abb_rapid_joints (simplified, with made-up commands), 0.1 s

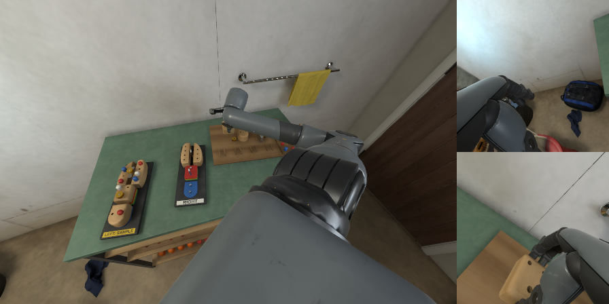R joints -20 64 9 119 30 -75 65, 460 -525 140, 0 -1 -100, 71 -70 1, 63, tips 17 6 124, 27 86 125, 6 85 125, -13 42 57. L joints -10 63 45 133 75 -98 20, 414 443 356, 0 0 -100, -100 0 0, 96, tips 17 13 122, 29 -106 123, 6 -107 125, -18 -107 121. Torso joints 659. Base. Head -52 50. Camera 97 -61 629, 39 -51 -77, -79 -61 0
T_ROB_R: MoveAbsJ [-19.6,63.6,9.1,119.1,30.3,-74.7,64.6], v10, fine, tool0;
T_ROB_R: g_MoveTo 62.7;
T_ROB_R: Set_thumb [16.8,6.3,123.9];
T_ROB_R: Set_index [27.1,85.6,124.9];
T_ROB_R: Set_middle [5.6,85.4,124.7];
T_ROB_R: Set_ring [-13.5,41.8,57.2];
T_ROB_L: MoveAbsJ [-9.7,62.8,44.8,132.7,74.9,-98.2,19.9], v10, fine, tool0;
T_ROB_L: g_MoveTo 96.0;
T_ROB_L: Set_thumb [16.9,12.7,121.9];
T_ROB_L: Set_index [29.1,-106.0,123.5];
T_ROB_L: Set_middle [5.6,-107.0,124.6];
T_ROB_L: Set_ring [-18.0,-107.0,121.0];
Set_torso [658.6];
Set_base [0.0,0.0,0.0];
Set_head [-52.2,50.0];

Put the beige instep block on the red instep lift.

T_ROB_R: MoveAbsJ [-14.1,63.3,0.8,125.5,25.9,-82.3,72.8], v400, fine, tool0;
T_ROB_R: g_MoveTo 48.0;
T_ROB_R: Set_thumb [17.4,25.5,122.8];
T_ROB_R: Set_index [26.2,76.5,124.8];
T_ROB_R: Set_middle [5.6,75.1,123.5];
T_ROB_R: Set_ring [-13.4,42.7,56.4];
T_ROB_L: MoveAbsJ [-9.8,62.7,44.8,132.7,74.9,-98.2,19.8], v10, fine, tool0;
